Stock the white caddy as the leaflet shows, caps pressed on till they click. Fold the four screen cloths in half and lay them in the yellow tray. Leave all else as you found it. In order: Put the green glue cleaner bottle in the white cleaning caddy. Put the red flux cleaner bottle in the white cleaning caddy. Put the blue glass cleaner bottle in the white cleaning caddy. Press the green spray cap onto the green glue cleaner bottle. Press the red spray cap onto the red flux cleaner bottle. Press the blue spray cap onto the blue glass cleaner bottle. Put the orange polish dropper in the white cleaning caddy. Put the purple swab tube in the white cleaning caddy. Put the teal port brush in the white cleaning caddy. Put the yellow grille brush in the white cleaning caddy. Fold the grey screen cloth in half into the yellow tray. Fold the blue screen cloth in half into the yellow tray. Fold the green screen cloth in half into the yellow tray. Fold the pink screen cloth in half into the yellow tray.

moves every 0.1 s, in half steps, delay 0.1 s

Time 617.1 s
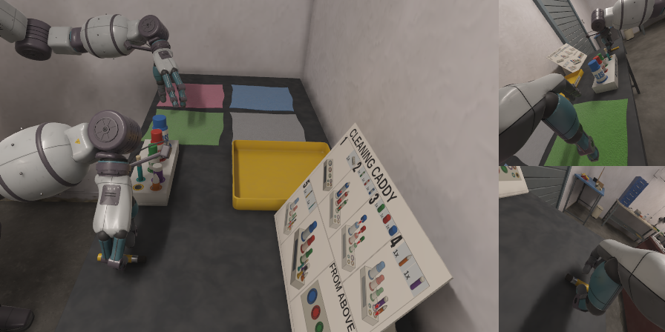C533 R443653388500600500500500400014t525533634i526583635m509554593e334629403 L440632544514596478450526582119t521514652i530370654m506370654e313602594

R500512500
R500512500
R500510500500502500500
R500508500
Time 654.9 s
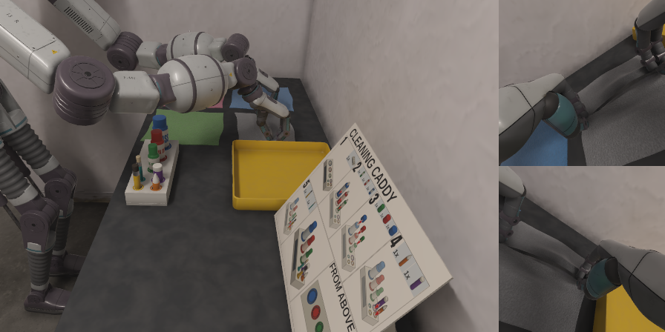C533 R525653523499600500600501506000t524555649i530574653m505565652e415585443 L521651574499600499400499494000t522459652i530441653m507445652e389613611

Lt503471489i498519491
Rt501520491i500482493m501493497
hold
hold
Lt503470489
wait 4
R498504501 L503502501
R498496501 L503494501
R498484501 L503482501
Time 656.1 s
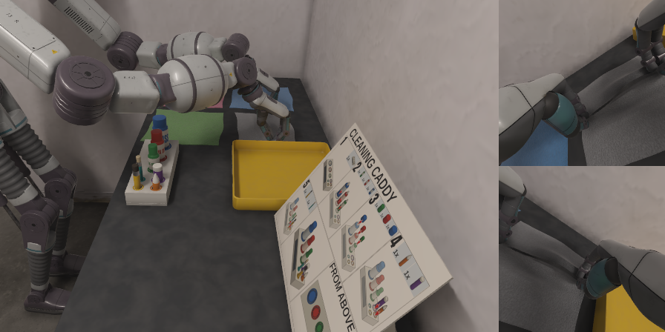C533 R525653523499600500600501506000t524555650i531574654m506564653e415585443 L521650574498600499400498494000t522459652i530441654m507445652e389613611

R497472499 L503470501
R497466499 L500466500502502499500
R497468499 L500470500
R496470501 L502472499
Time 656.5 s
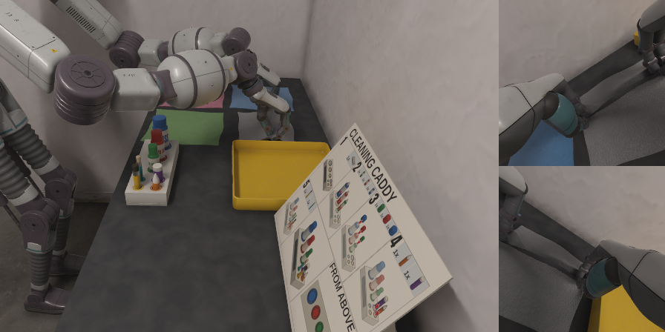C533 R525648523499600500600501506000t524556650i531574654m506564653e416583441 L522645574499600500400499494000t522459652i530441654m507445652e390612612

R498470501 L502470499
R497472499500502500500 L502470499
R497470499e506484492 L502470499500502500500
R496470499 L502470499
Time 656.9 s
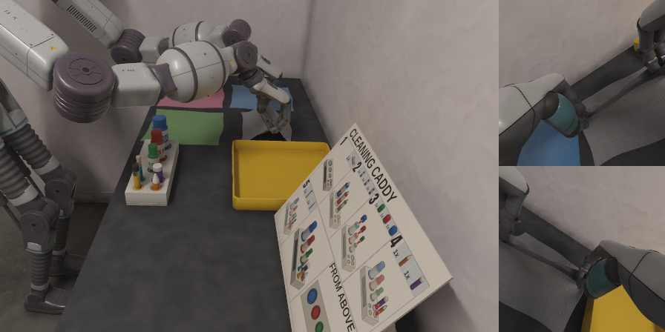C533 R524640523499600500600501505000t524556650i531574654m506564653e416580439 L523637574499600500400499495000t522459652i530441654m507445652e393609612

R497468499 L502470499
R496472501 L500472500
R498470501 L500470500
R497470499 L503468501
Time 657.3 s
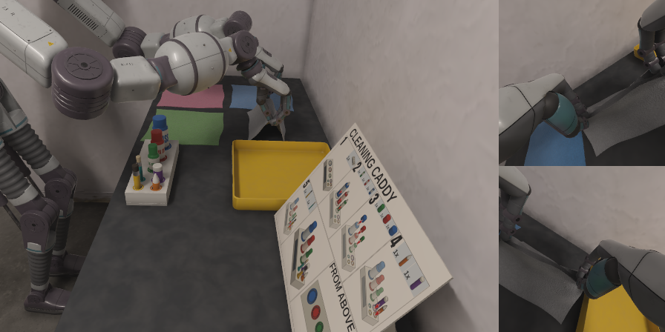C533 R524633523499600500600501505000t524556650i531574654m506564653e417578438 L523630574499600500400499495000t522459652i530441654m507445652e394608613

R497468499500502500500 L503468501500502500500
R497470499 L502470499
R498470501 L502470499
R498468501 L502470499
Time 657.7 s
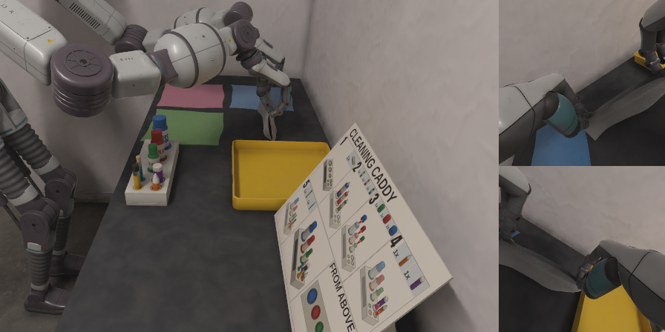C533 R523626522499600500600501504000t524556650i531574654m506564653e418576437 L523623574500600500400500496000t522459652i530441654m507445652e397605613

R498468501 L502468499
R498468501e506482494 L502468499500502500500
R497470499 L502470499
R497472499500502500500 L502474499
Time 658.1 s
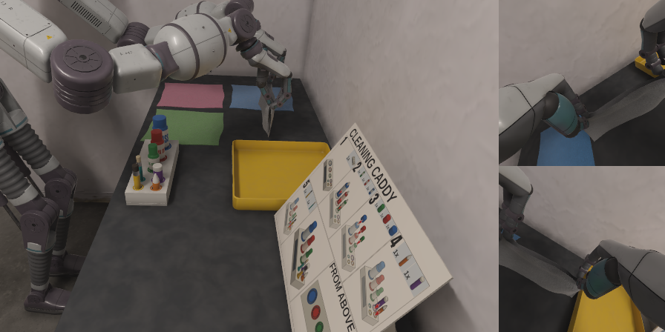C533 R523619523499600500600501504000t524556650i531574654m506563653e419572436 L524616574500600500400500497000t522459652i530441654m507445652e399603613

R497478499 L502478499
R498482501 L502482499
R500488500 L500486500
R500496500
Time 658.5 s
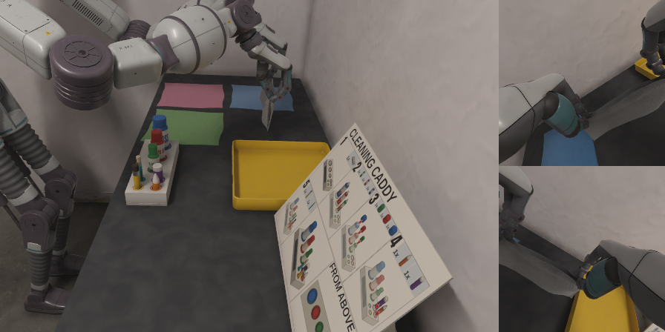C533 R523614522500600500600500503000t524556650i531574654m506563653e420571436 L524612574500600500400500497000t522459652i530441654m507445652e400602613

hold
R500500500
hold
hold
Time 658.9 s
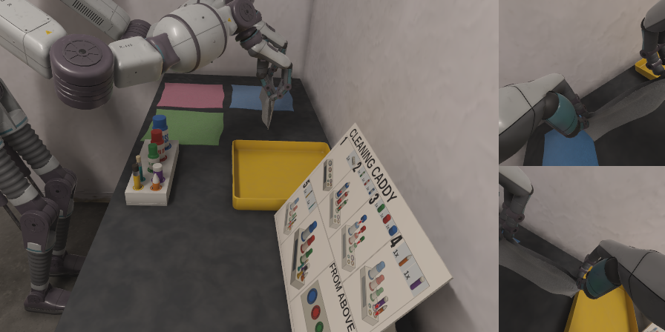C533 R523614522499600500600501503000t524556650i531574654m506563653e420571436 L524611574499600500400499497000t522459652i530441654m507445652e400602613

hold
hold
hold
R499502498
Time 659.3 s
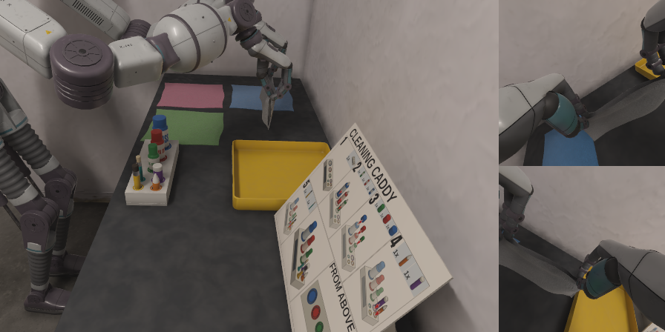C533 R523614523499600500600501503000t524556650i531574654m506563653e420571436 L524611574499600500400499497000t522459652i530441654m507445652e401602613

hold
hold
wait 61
R502500489499500498500 L505500490501500497500
R509498476501500496500 L511498477501500496500
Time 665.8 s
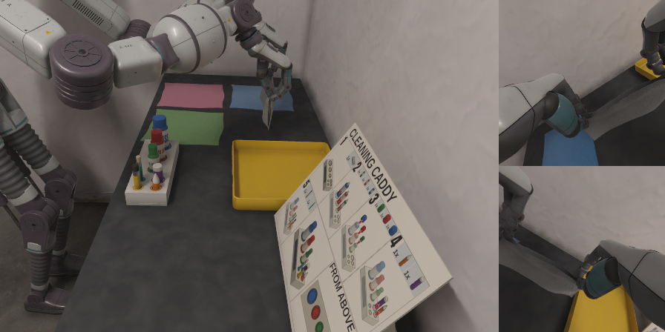C533 R523614522500600500600500503000t524556650i531574654m506563653e419571435 L524611573500600501400500497000t522459652i530441654m507445652e401602613

R514498461500500494500 L516496461500500494500e510496486
R518498454500500494500 L517496452499500492500e513488495
R518498449500500494500 L518498449499500492500e515482501
R520494449501500491500 L519494451499502492500e517484494
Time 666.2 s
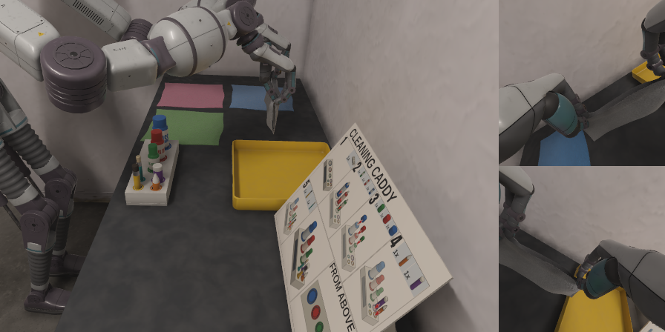C533 R526614514504600500600496503000t524556650i531574654m506563653e418571431 L528611565504600501400504497000t522459652i530441654m507445652e402600611

R519496451501500491500 L519496451499502492500e516484492
R518498449501500491500 L518500449499500492500e518482496
R521494450501500491500 L521494450501500491500e518482490
R518498449500500494500 L519498451499500492500
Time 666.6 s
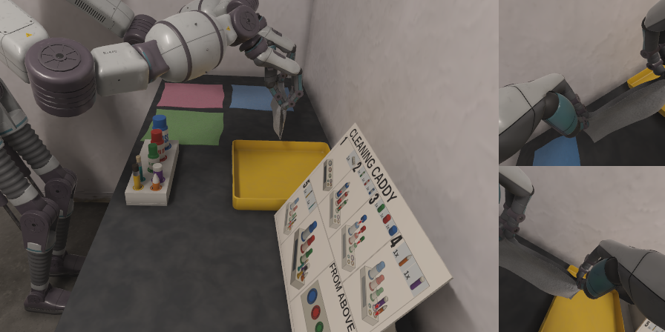C533 R531612502511599500599489503000t524556650i531574654m506564653e414570423 L533610553511599501401511497000t522459652i530441654m507445652e407595609

R519500451500500494500 L518498449499500492500
R520496449501502491500e486492471 L520494449499500492500
R518496449501500491500 L521496450501500491500
R518498449499500492500 L518500449499500492500
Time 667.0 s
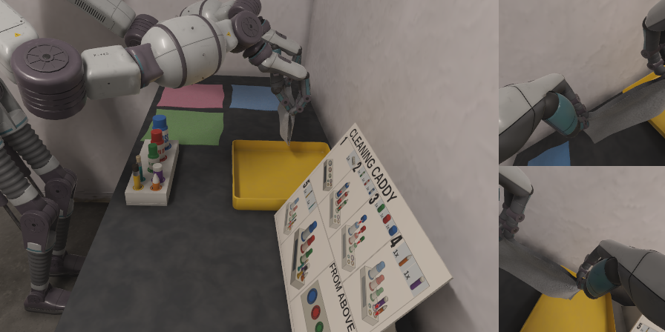C533 R535612491516599501599484503000t524556650i531574654m506564653e411569417 L537609542516599501401516497000t522459652i530441654m507445652e410594601

R518498449499500492500 L518498449499500492500
R519496451501500491500 L518496449499500492500
R520496449501500491500 L521496450501500491500
R520498449499500492500 L521498450501500491500
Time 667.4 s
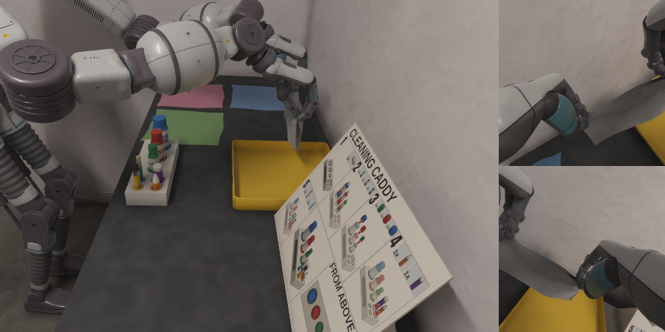C533 R539611482521598501598479503000t524556650i531574654m506564653e408569414 L541609533521598501402521497000t522459652i530441654m507445652e411593595

R521500450499500492500 L521500450501502491500
R522502452501500491500e490494482 L519502451499502492500
R522502452501502491500 L522502452499500490500
R522502452501500491500 L524502452499500490500e510484467
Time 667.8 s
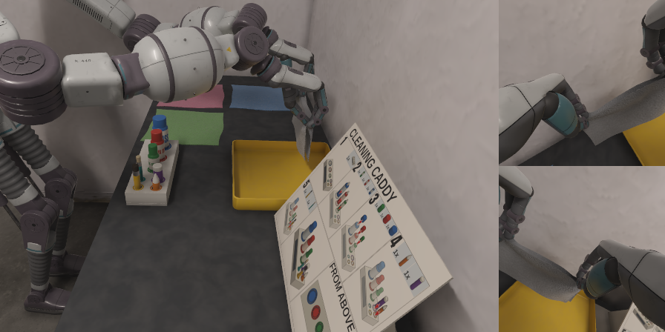C533 R544611470527596501596473503000t524556650i531574654m506564653e405568409 L546609521527596501404527498000t522459652i530441654m507445652e414591585

R522506454501500491500 L524504452501500491500e510482469
R525506451499500492500 L524504454501500489500e514476474
R524512454499500492500 L524510454501500489500e517472481
R527508455501500489500 L527506455501500489500e522466484
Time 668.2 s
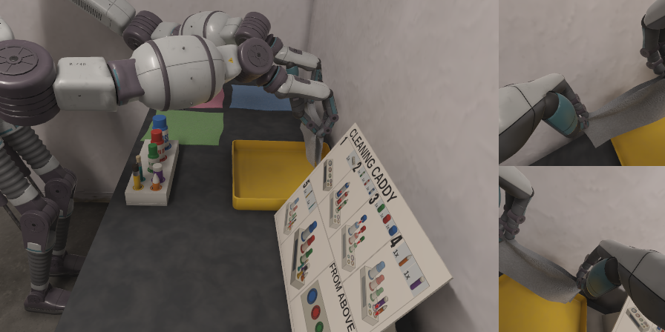C533 R550612460533594501594467503000t524556650i531574654m506564653e404568408 L552610511534594501406534498000t522458652i530441654m507445652e417585579

R527512455501500489500 L524510454499500490500e523464480
R527510455501500489500 L525512455499500490500e519464476
R524504460501500489500 L524506460499502492500e519460476
R519508468 L518508466500502494500e516464478
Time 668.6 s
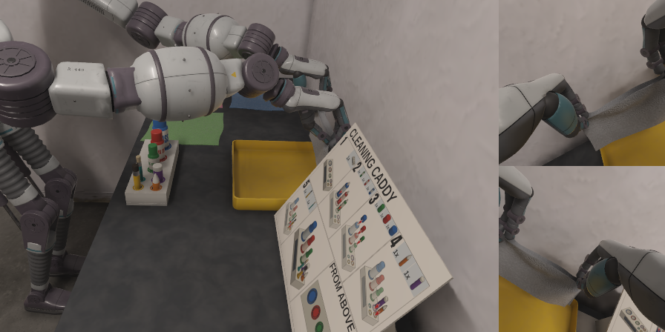C533 R555614451539592501592461503000t524556650i531574654m506564653e403568407 L557611503540592501408540497000t522458652i530441654m507445652e421579576

R515508476500500494500 L515506476500500494500e513474483
R511502483 L511502483e509480489
R505504490 L504504492
hold
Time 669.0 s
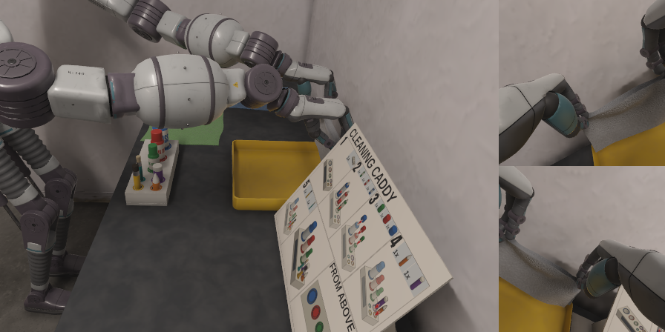C533 R558616446542591501591458503000t524556650i531574654m506563653e403569408 L560613498542591502409542498000t522458652i530441654m507445652e424573571

hold
hold
hold
R500500500
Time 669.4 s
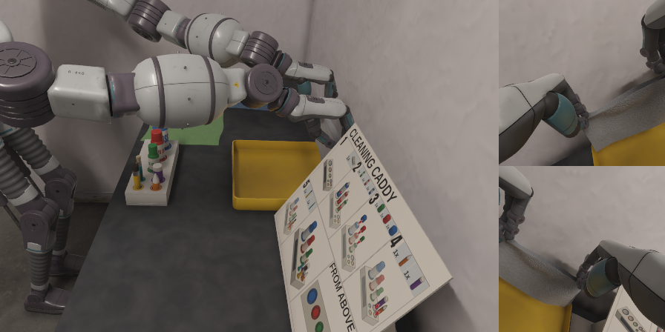C533 R558615447542591501591458503000t524556649i531574654m506563653e403569408 L560613498542591501409542498000t522458652i530441654m507445652e424573571

hold
hold
hold
hold
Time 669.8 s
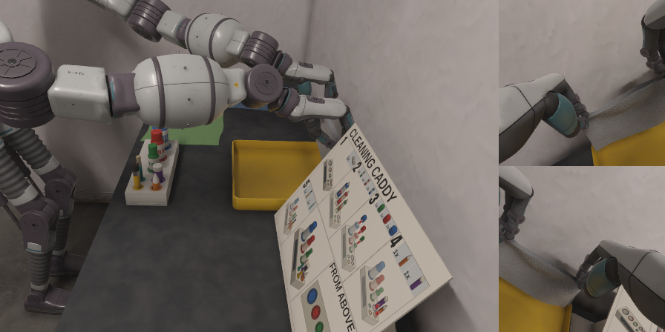C533 R558616446542591501591458503000t524556650i531574654m506563653e403569408 L560612498542591501409542498000t522458652i530441654m507445652e424573571

hold
hold
hold
hold
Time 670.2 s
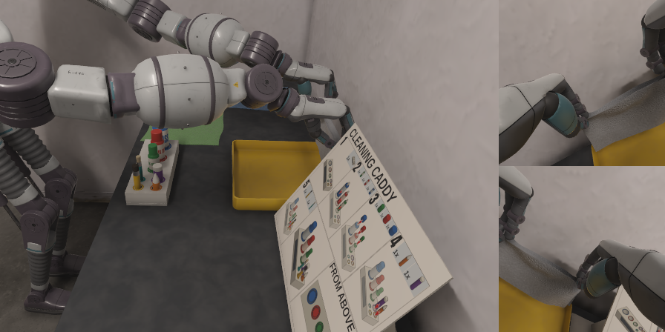C533 R558615447542591501591458503000t524556650i531574654m506563653e403569408 L560613498542591501409542498000t522458652i530441654m507445652e424573571

R501498502
R500502500 L500502500
R500508500 L499508498e502496499
R499518498 L499518498e503494503
R499524498 L499524498e506490504
R499530498500502500500 L499532498e506490504
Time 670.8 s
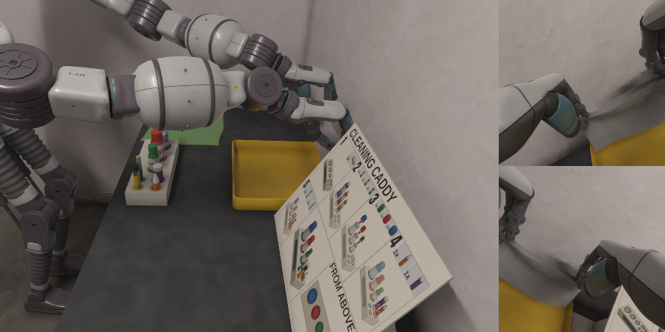C533 R558618446542591501591458503000t524556649i531574654m506563653e403569408 L560615498543590501410543498000t522458652i530441654m507445652e424572571

R499530498 L499530496e505488502
R496532499 L495528498e505488502
R493528498 L493526498e504488505
R491528499 L491528499e505490507
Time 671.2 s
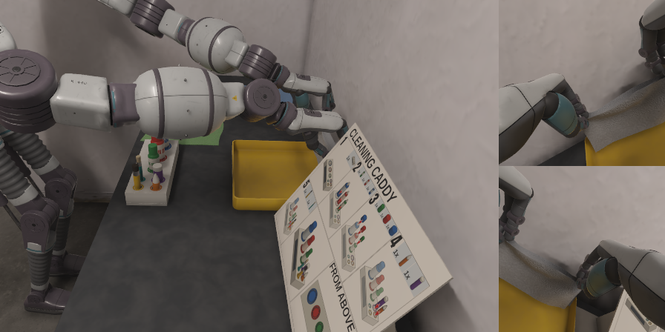C533 R557624446542591501591458502000t524556649i531574654m506563653e403572409 L559621497543590502410543498000t522458652i530441654m507445652e425570572

R489530499 L489528499e505492509
R487528500 L487524498e505490513
R485522499 L483522500e503494516
R480522498 L481524500e499504515
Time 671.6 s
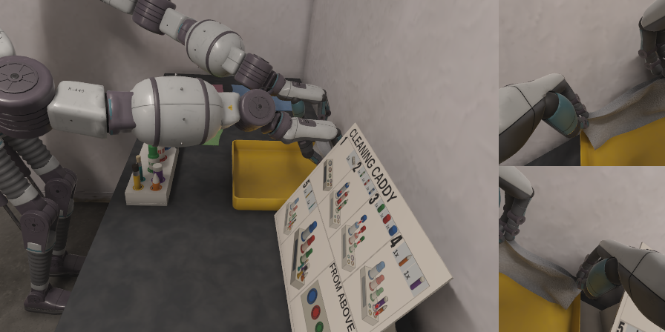C533 R555630446542591501591458502000t524556649i531574654m506563653e401575410 L557627497543590502410543498000t521458652i530441654m507445652e426568574

R478524499 L478526499e496514512
R478522499 L478522499e494516513
R478522499 L479522501e494514513
R478524499 L478524499e491520511
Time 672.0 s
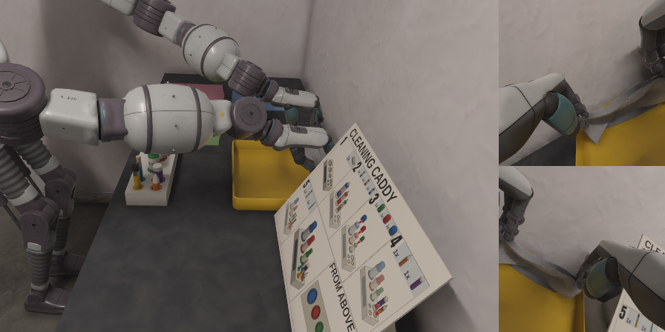C533 R550635446542591501591458502000t524556649i531574654m506563653e396579408 L552632497543590501410543498000t521458652i530441654m507445652e425571577

R478524499 L478524499e488526508
R478524499 L478524499
R481520500 L481520500
R478524499 L478522499
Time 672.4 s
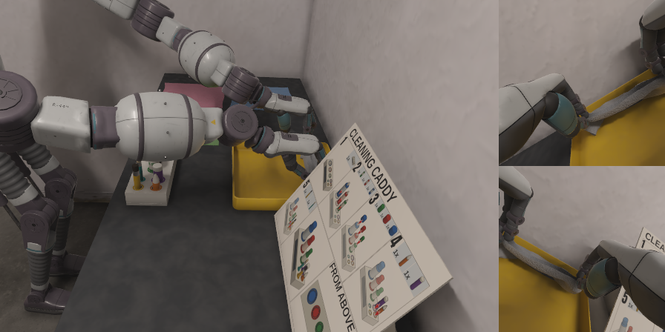C533 R545640446542591501591458502000t524556649i531574654m506563653e392582406 L547637497543590501410543497000t521458652i530441654m507445652e423575579

R478522499 L477524500
R477520500 L477520500
R477518500 L477518500
R475520500 L475518500
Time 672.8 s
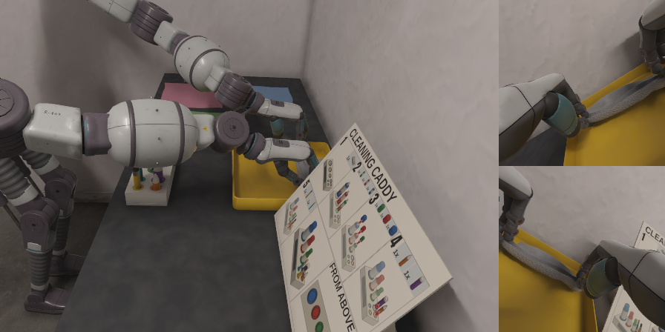C533 R541644446542591501591458502000t524556649i531574654m506563653e389584405 L543641496543590501410543498000t521458652i530441654m507445652e422578581

R474516498 L474518498
R474514498 L476516498
R478514497 L478514499
R482512502 L481512500
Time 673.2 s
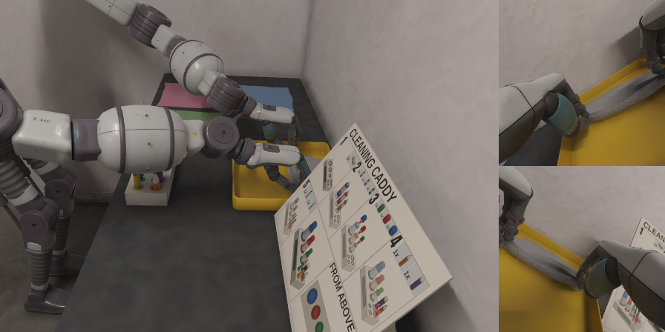C533 R536647445542591501591458502000t524556649i531574654m506563653e385587403 L538645496543590501410543498000t521458652i530441654m507445652e420582584

R487508500 L485508501
R492506501 L491504499e502498506
hold
hold
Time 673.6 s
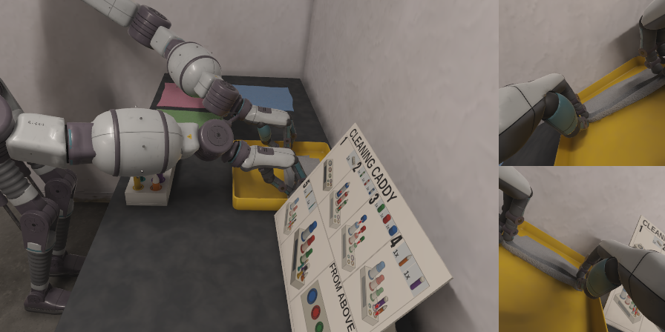C533 R533649445542591501591458502000t524556649i531574654m506563653e382589403 L535646496543590501410543497000t521458652i530441654m507445652e419583586

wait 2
R497498499t501517493i498483494m500495498 L498500501t503473490i499517492m500503498
R496496499t499503498i499493497m500505500 L496498499t502485495i500503498m499491501
R494496500t498483503i499506500m500515501 L494496500t500504500i501481503m499479503
R494496500t498474504i500513501m500521502 L494496500t500513501i501474501m499476503
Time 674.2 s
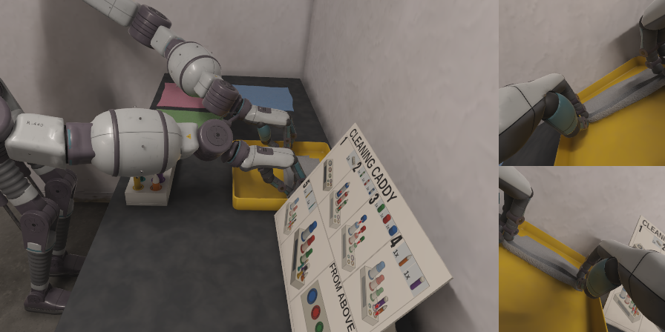C533 R533649445542591501591458502000t524556650i530574654m506564652e381588402 L535646496542591501409542498000t521458652i529440654m507443652e419583586

R493498498t498474504i500514502m500517502 L494498502t500518502i500475500m500477502
R494498500t499486501i500508501m500510501 L494498502t500511501i500487499
R494496500t500496500 L496496499m500493500
R496494499 L496494499t500499500
